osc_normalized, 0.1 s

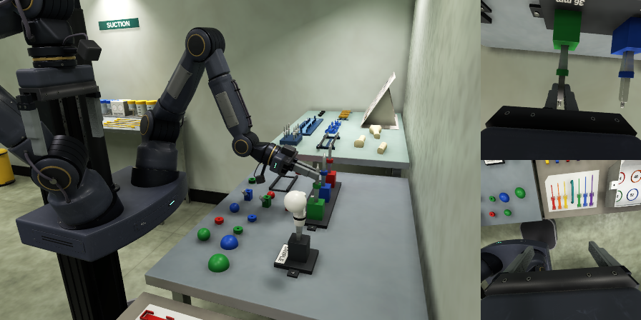R 271 -330 1159, 0 0 -100, 0 -100 0, 110. L 603 168 947, 94 0 -34, 0 100 0, 11. Base. Camera 769 -735 1294, -38 87 -31, 92 39 -4

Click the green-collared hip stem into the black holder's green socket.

[0.000, 0.000, 0.000, 0.000, 0.000, 0.000, -1.00, 0.000, 0.000, -0.012, 0.000, 0.000, 0.000, 1.00, 0.000, 0.000, 0.000]
